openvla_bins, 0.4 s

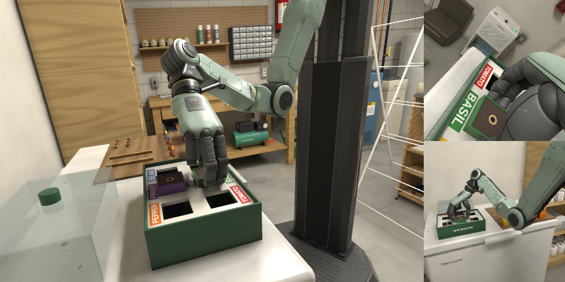R -8 64 496, 5 96 28, 29 26 -92, 55, tips 20 17 149, 31 91 150, 8 91 150, -14 50 69. Base. Camera 297, -8 -95 -30

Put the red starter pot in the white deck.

125 109 130 129 135 130 144 128 125 128 128 132 128 128 133 128 128 127 134 128 128 128
